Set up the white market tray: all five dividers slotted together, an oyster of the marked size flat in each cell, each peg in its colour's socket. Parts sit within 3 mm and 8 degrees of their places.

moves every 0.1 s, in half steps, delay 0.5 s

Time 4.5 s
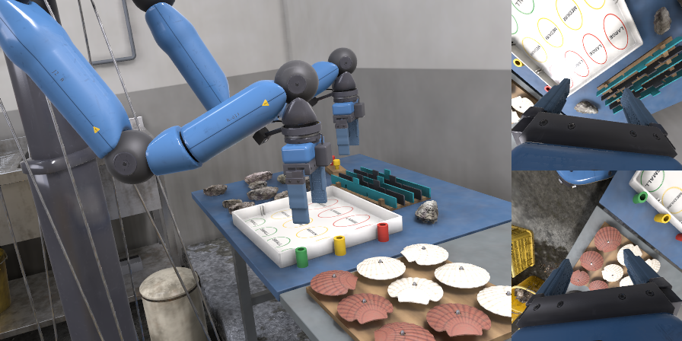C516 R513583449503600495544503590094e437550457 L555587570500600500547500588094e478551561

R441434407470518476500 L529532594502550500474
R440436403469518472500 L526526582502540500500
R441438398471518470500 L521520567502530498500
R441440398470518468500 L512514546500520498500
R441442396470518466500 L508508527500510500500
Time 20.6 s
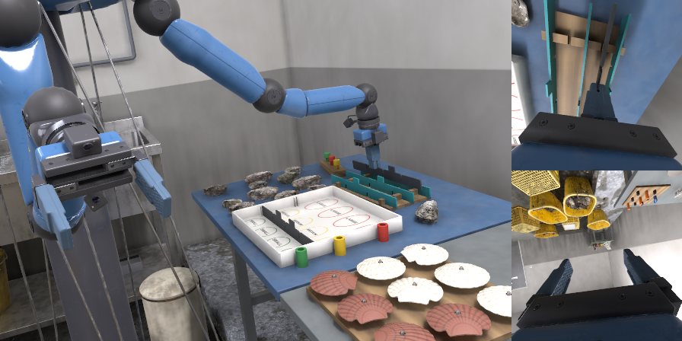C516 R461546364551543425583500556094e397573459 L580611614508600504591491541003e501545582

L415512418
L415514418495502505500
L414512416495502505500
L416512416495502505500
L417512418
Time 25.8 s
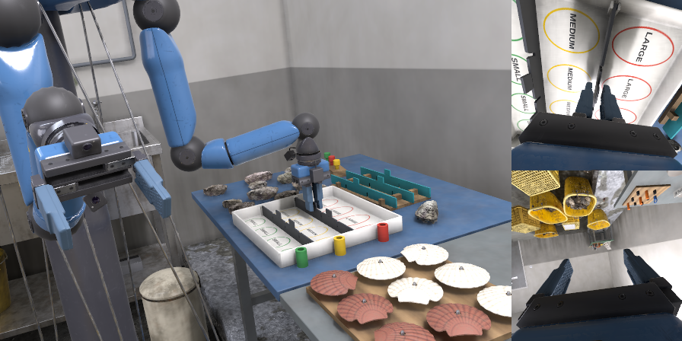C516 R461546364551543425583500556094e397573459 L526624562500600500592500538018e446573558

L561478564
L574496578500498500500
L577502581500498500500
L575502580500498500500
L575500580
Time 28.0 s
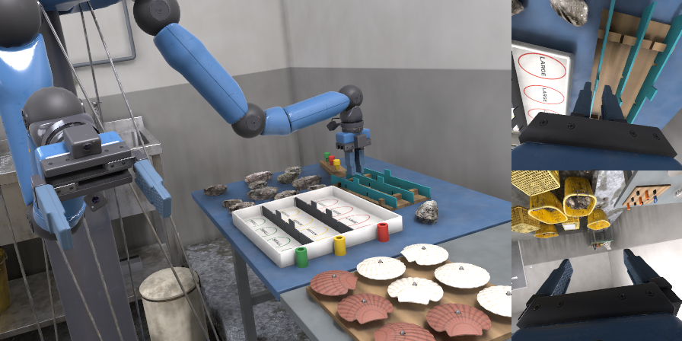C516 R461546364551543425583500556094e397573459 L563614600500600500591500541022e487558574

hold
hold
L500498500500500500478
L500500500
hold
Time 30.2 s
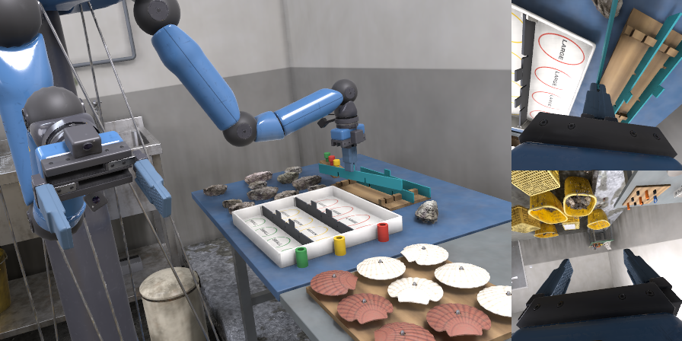C516 R461546364551543425583500556094e397573459 L553607582501600501569498572003e476565565

L445500389498428498500
L446502391498434498500
L452510404498448498500
L460518421498462498500
L474524448498480500500
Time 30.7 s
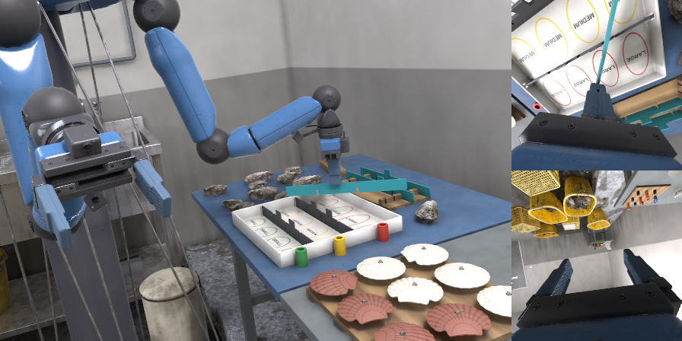C516 R461546364551542425583500556094e397573459 L539607555503600501511498599003e459571556

L489524476498494500500
L496516491
hold
hold
hold
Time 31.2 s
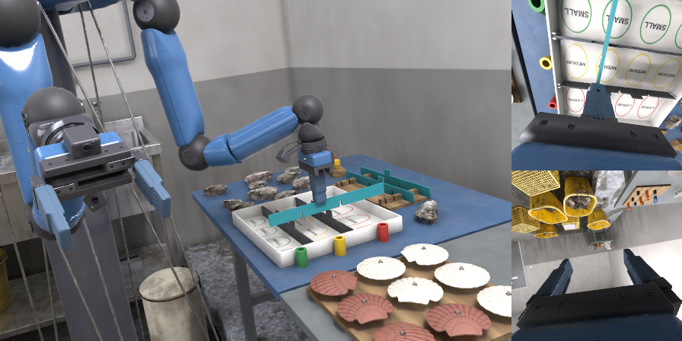C516 R461546364551543425583500556094e397573459 L525610529503600502462499593003e451572554

hold
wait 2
L500500500
L500504500
L498506500
L498508500
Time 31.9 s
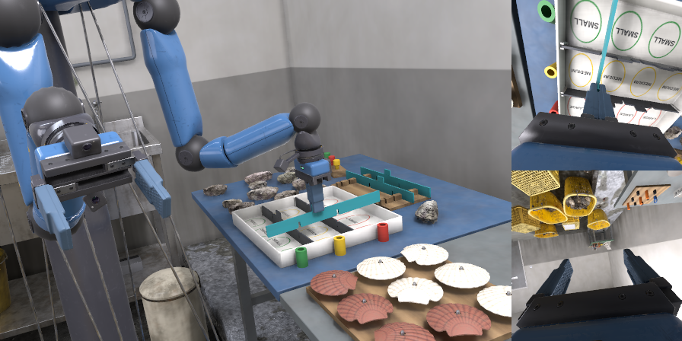C516 R461546364551543425583500556094e397573459 L525612528503600501462500592003e450572554

L498508500
L498508498
L498508498
L498508498
L500510500
L500510500
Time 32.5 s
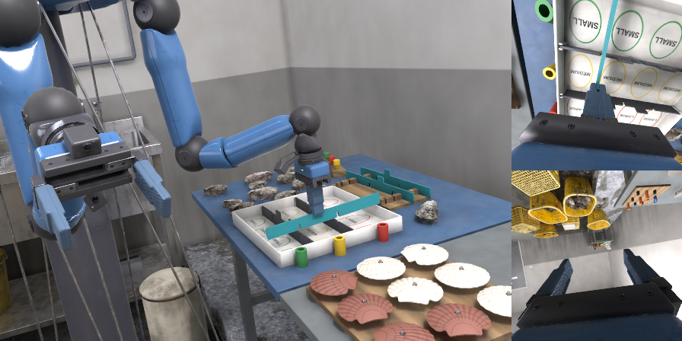C516 R461546364551543425583500556094e397573459 L524614528503600501462500592003e449572555

L500510500
L500510500
L500510502498500502500
L500510502
L502510500
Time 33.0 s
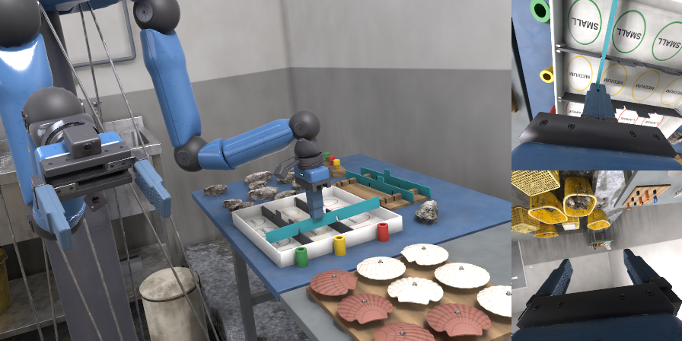C516 R461546364551543425583500556094e397573459 L524617528503600501462500592003e449572555

L500510500500500502500
L500510500
L500510500498500502500
L500510500
L502510502
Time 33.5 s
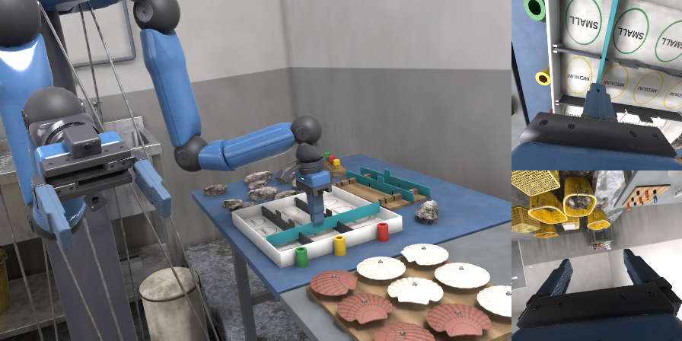C516 R461546364551543425583500556094e397573459 L524620528502600501462500592003e449572555

L502510500
L500506500
L500504500500500500500
hold
hold
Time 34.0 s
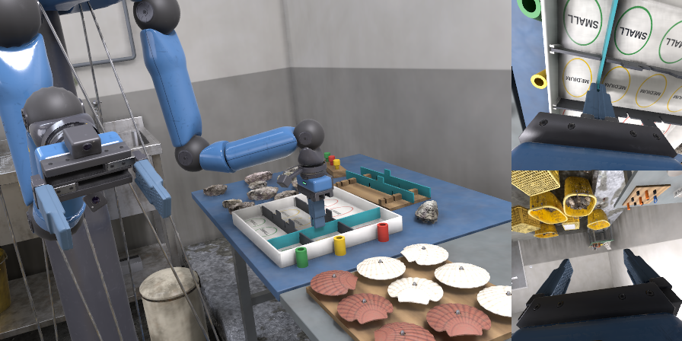C516 R461546364551543425583500556094e397573459 L525623528500600500462500592003e449572555

L500500500
hold
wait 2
L500500500500500500515
hold
hold
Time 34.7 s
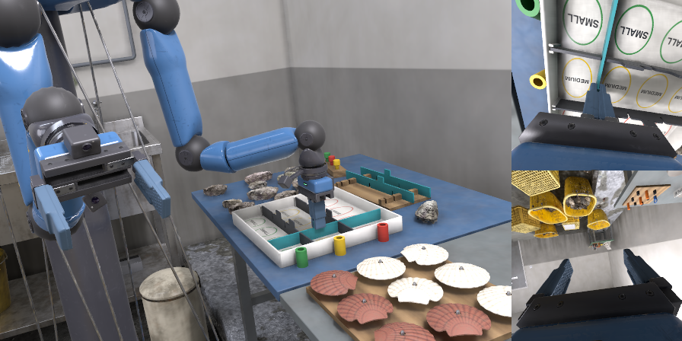C516 R461546364551543425583500556094e397573459 L525623528500600500462500592003e450572555

hold
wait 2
L500498500
L500482500
L501462504
L517452523500512500500
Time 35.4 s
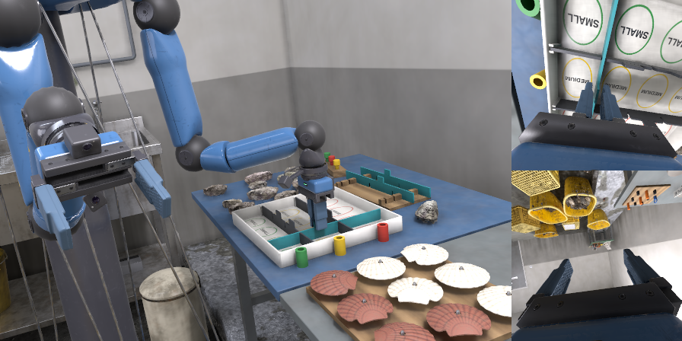C516 R461546364551543425583500556094e397573459 L525623528500600500462500592018e450572555

L537452547500526500500
L557468572500538500500
L571488589500550500504
L576500596500560500500
L576502596502566500500
L576502596502570500500
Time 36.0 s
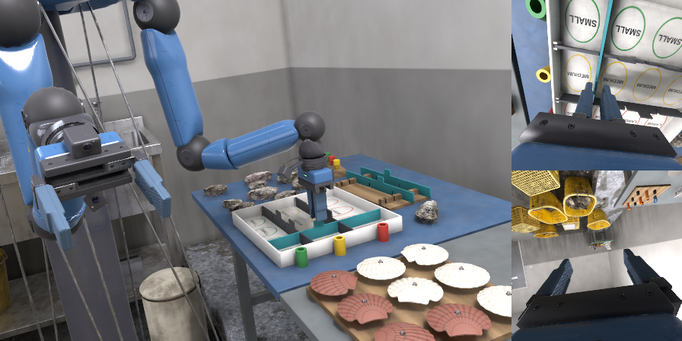C516 R461546364551542425583500556094e397573459 L529614533500600500471500596018e453572554

L576502596502570500500
L574502596502570500500
L576502596500570498500
L576502596500566498500
L576502596502562498500
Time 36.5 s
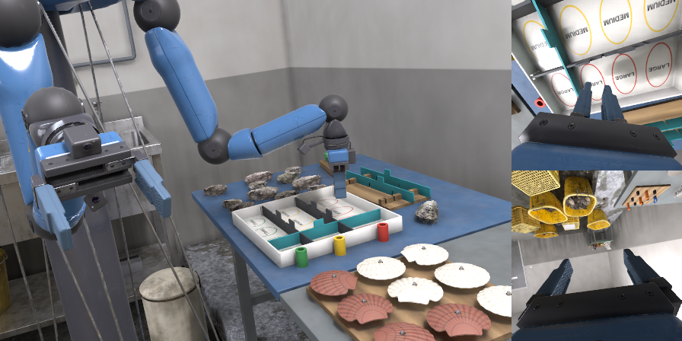C516 R461546364551543425583500556094e397573459 L549613558500600500527501596022e471568558

L570500587502552498500
L559500573502538500500
L542500550502524500500
L525500531502514498500
L511500514502508498500
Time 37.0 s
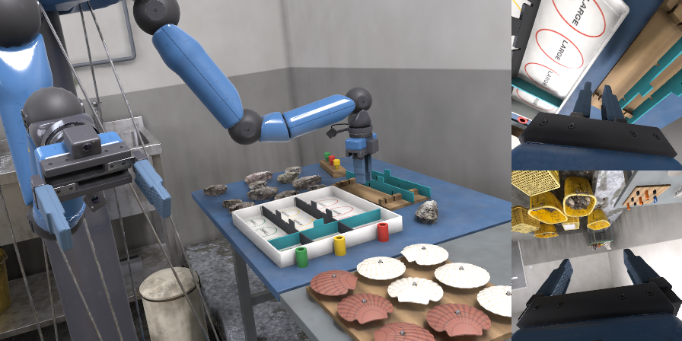C516 R461546364551542425583500556094e397573459 L568613582500600499576501565022e492556569

hold
L500500498500500500500
L500500500
hold
hold
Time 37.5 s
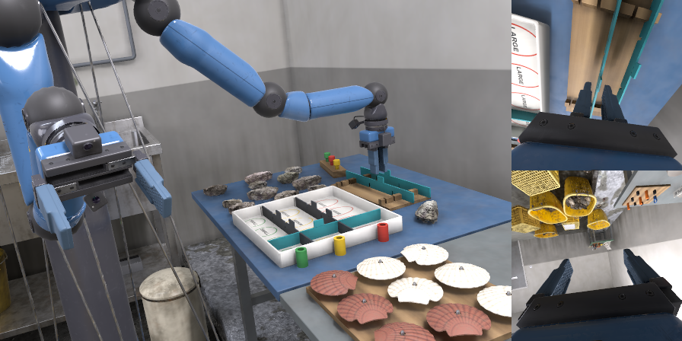C516 R461546365551543425583500556094e397573459 L580614597500600500591500542022e504545576

hold
L500516500
L502534500
L502540502
L502534502
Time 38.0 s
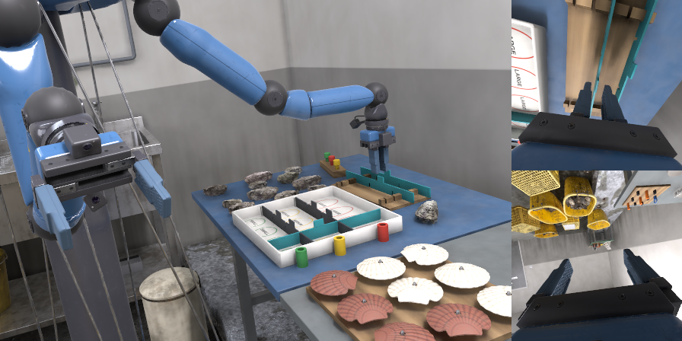C516 R461546364551543425583500556094e397573459 L581614597500600500591500542022e504545576

L498520500
hold
hold
L500498500500500500478
hold
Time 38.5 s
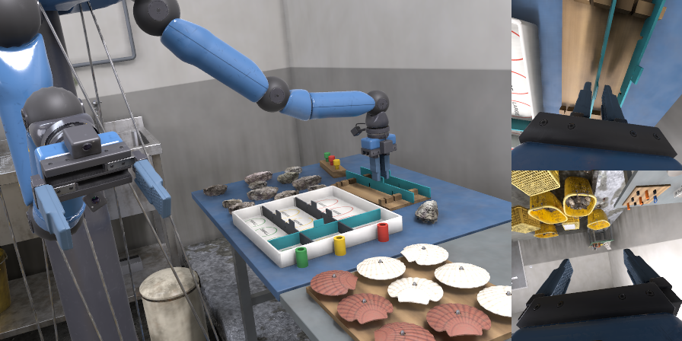C516 R461546364551543425583500556094e397573459 L581622597500600500591500542022e507542576

hold
hold
hold
hold
hold
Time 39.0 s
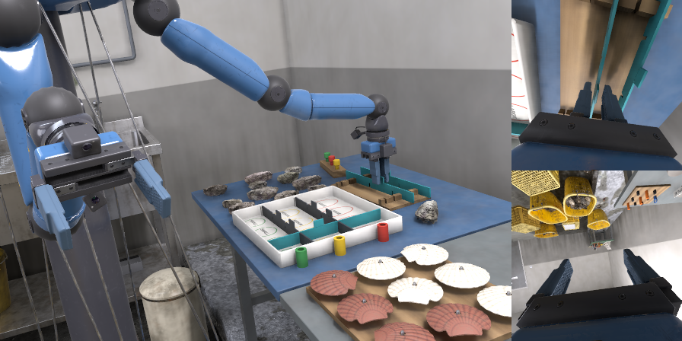C516 R461546364551543425583500556094e397573459 L581622597500600500591500542017e507542576

hold
L500480500
L500458498
L495440495500504500500
L482434485500512500500
L455450465500530500500
L428476444500546500500
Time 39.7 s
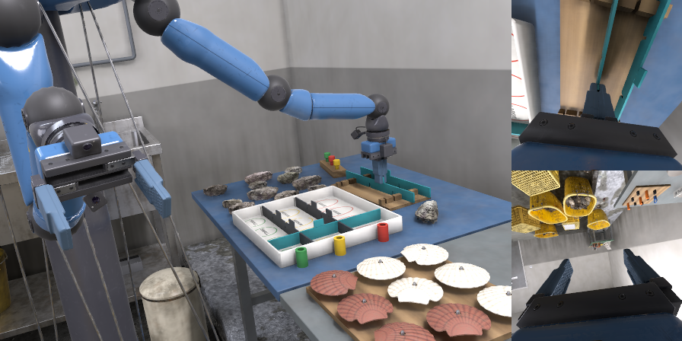C516 R461546364551543425583500556094e397573459 L581622597500600500591500542003e506543576

L413494431500560500500
L408500424502572500500
L403504423502578500500
L403506423502582502500
L403508423502584502500
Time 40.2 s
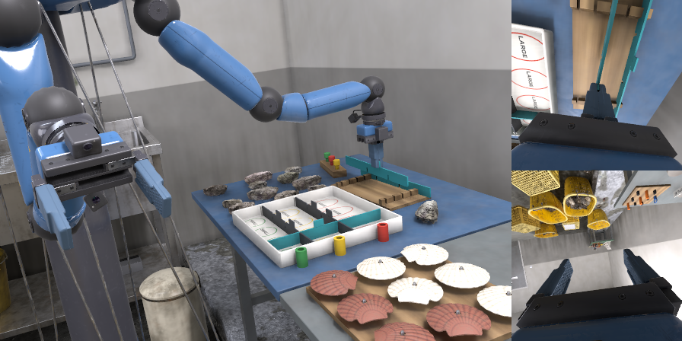C516 R461546365551543425583500556094e397573459 L572607590501600500598499522003e494555571

L403508423500584502500
L403506423500578502500
L405506422502572500500
L411508429502560500500
L423512439500546502500
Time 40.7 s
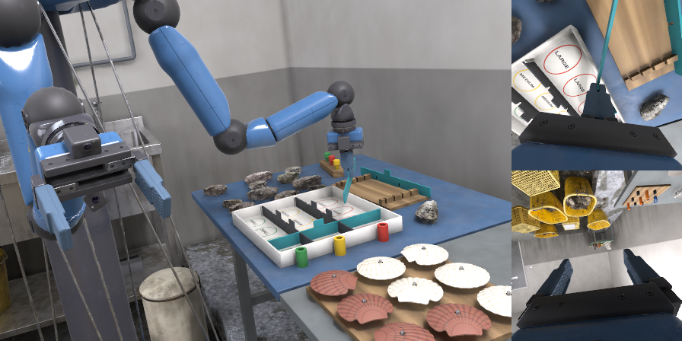C516 R461546364551543425583500556094e397573459 L549608572503600502591498458003e467569560

L445516457500528502500
L468518474
L487514488
hold
hold
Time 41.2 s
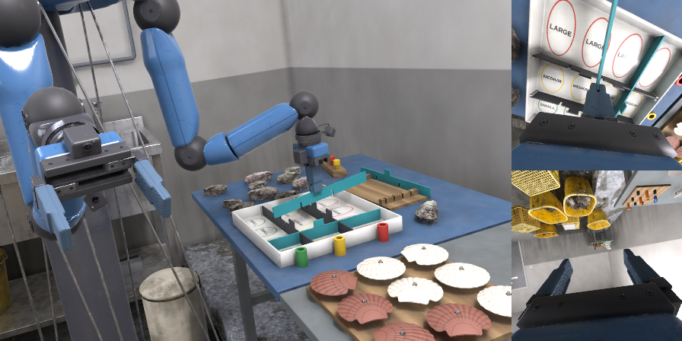C516 R461546364551542425583500556094e397573459 L521609550504600502543500410003e443573558

hold
hold
hold
hold
L500500500
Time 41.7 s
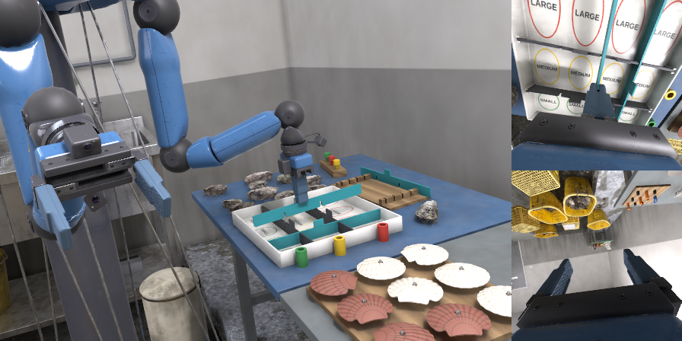C516 R461546364551543425583500556094e397573459 L517612547503600502539500408003e438573558

L500502500
L500504500
L502506500
L500508500
L498508498
L496508499
L498508498
L498510500
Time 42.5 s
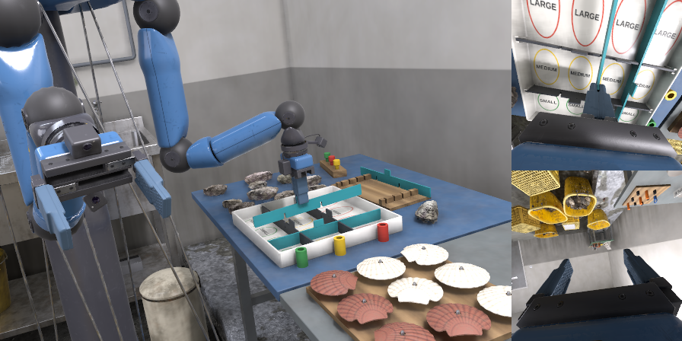C516 R461546364551543425583500556094e397573459 L517613547503600502539500408003e438573558

L498512500
L498510500
L500510500
L500510500498500502500
L500510500
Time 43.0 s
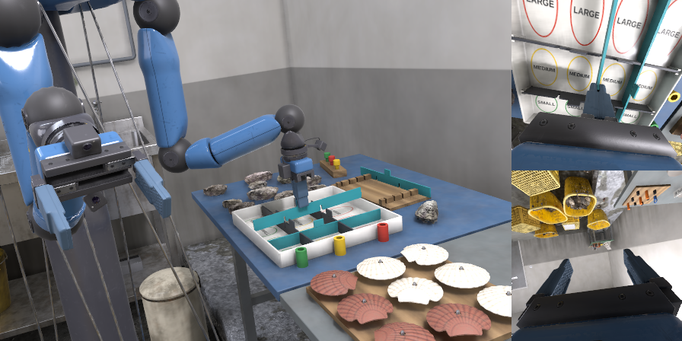C516 R461546364551543425583500556094e397573459 L517616547504600502539500408003e437573558

L500510500
L500510500500500502500
L500510500
L500510500498500502500
L500510500
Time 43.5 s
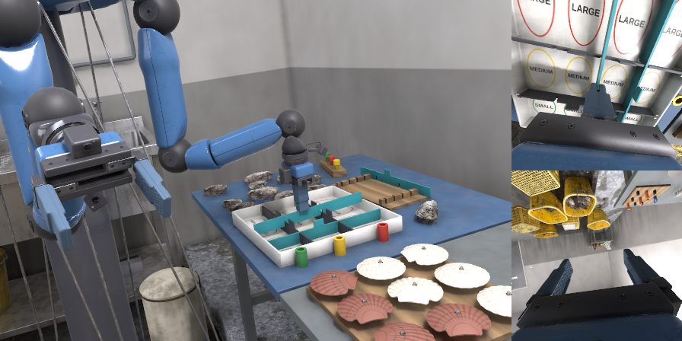C516 R461546364551543425583500556094e397573459 L517619547503600501539500408003e437573558

L500510500
L500510502
L500506502
hold
L500500500500500500500
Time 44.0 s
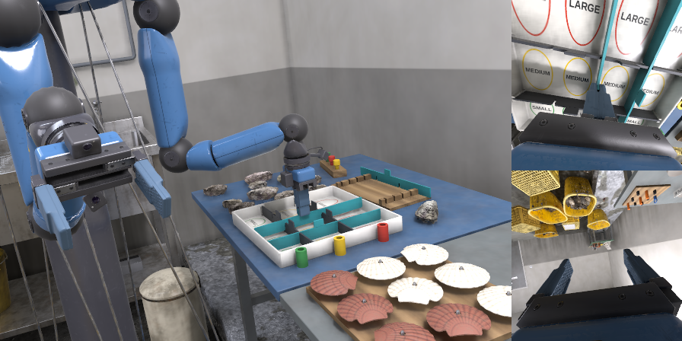C516 R461546364551543425583500556094e397573459 L517622547501600500539500408003e438573558

hold
L500500500500500500515
hold
hold
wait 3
L500496500
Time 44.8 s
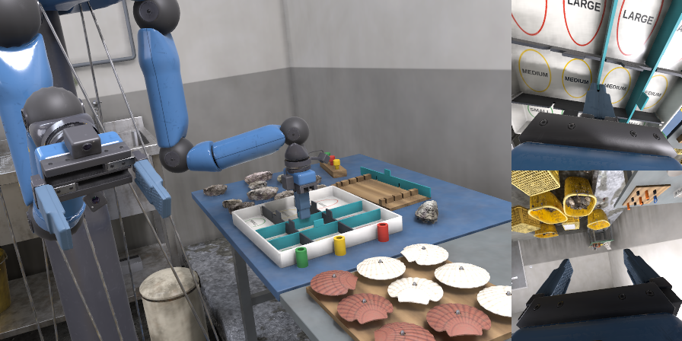C516 R461546364551543425583500556094e397573459 L517623547500600500539500408003e438573558

L500480500
L505462503500498500500
L526456523500488500500
L549458547500474500500
L569470565500462498500
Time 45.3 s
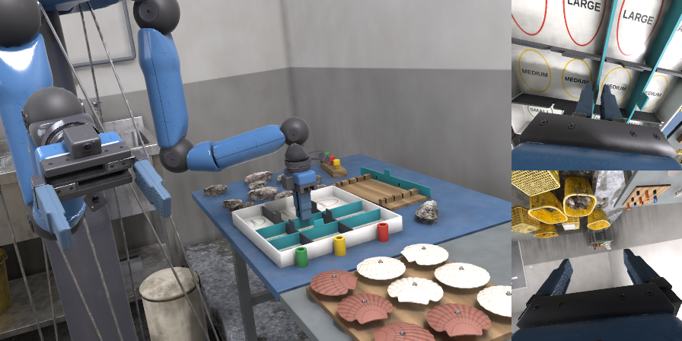C516 R461546364551543425583500556094e397573459 L517623547500600500539500408018e438573558

L582484574502452498504
L585488580502446498500
L585488580501442496500
L585488578501440496500
L585488578501436496500
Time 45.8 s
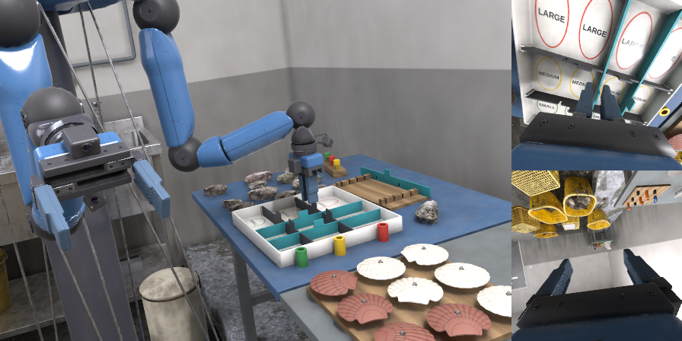C516 R461546364551542425583500556094e397573459 L527613556501600500555499416018e448572558

L585486580501436496500
L587488579501436494500
L587488579499438494500
L585488580499440494500
L585488578499444494500
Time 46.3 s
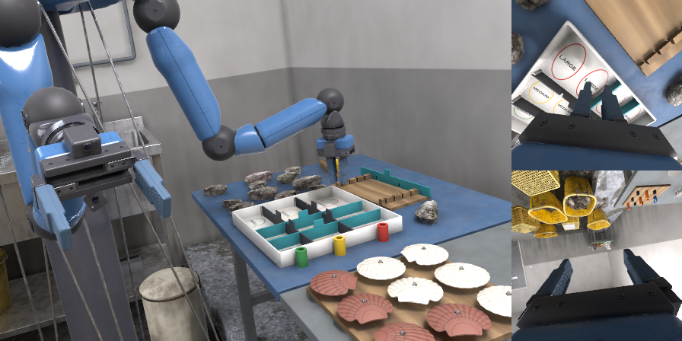C516 R461546364551543425583500556094e397573459 L551610577503600501591497459022e472567563

L582488576499448494500
L574488568499458496500
L563490554499468496500
L543494538499480496500
L525496521502490498500
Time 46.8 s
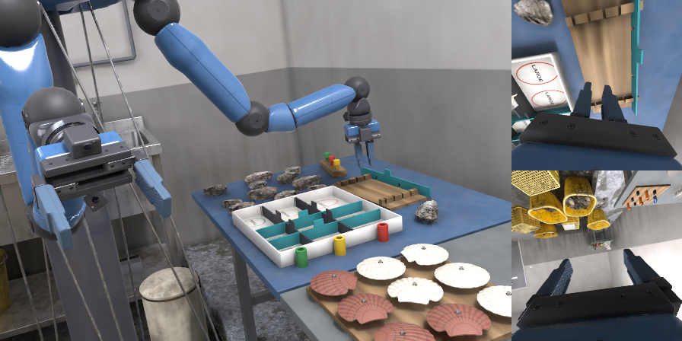C516 R461546364551542425583500556094e397573459 L577606601507600503598493520022e495553574

L510498508
L502498502
L500500500500500500500
hold
hold
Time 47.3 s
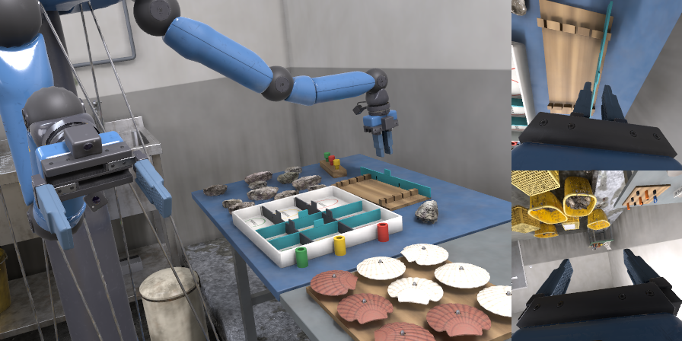C516 R461546365551542425583500556094e397573459 L590605613508600504591491542022e511535583

R500500500 L500502500
R500510500e500510500 L500510498e500512500
R500526500e500526500 L500524498e500528500
R500538500e500538500 L500536500e500538500
R500538500e500540500 L500538500e500540500
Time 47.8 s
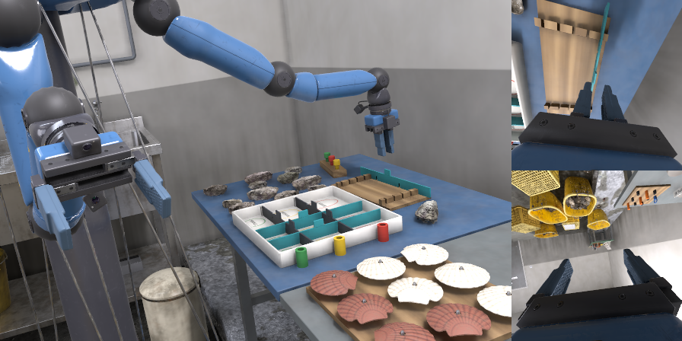C516 R461546364551543425583500556094e397573459 L590605613508600504590491542022e511534583

R500528500e502532498 L500528500e500532500
Re502516498 L500512500e500516500
hold
hold
hold
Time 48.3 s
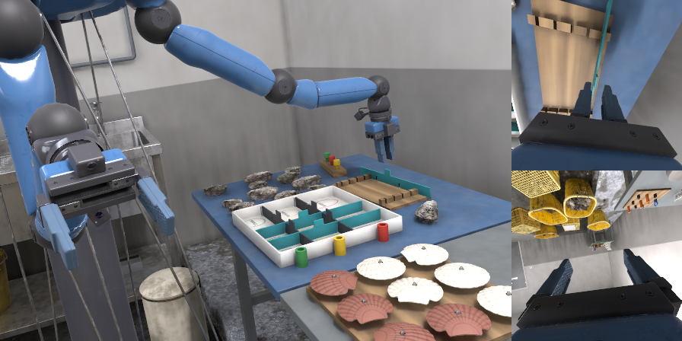C516 R461554364551543425583500556094e397580460 L590612613508600504590491542022e511541583

hold
L498518500
L496536499
L496538499500502500500
L500532500
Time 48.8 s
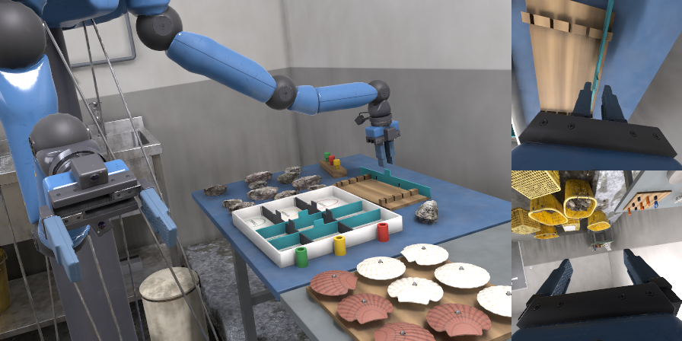C516 R461555364551542425583500556094e397582459 L590613613508600504590491542022e511543583

L500518500
hold
L500500500
L500500500500500500478
hold
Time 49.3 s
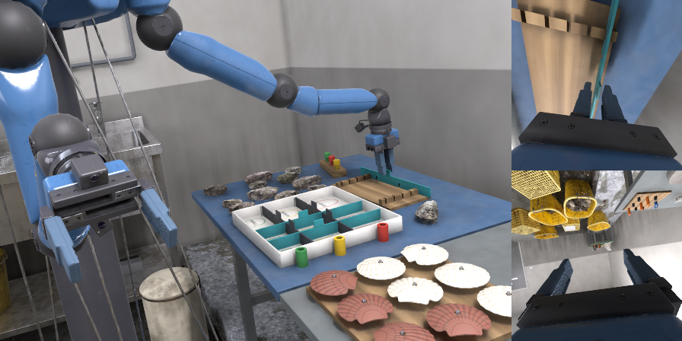C516 R461555364551543425583500556094e397582459 L589621613508600504591491541022e513540584

hold
hold
hold
hold
hold
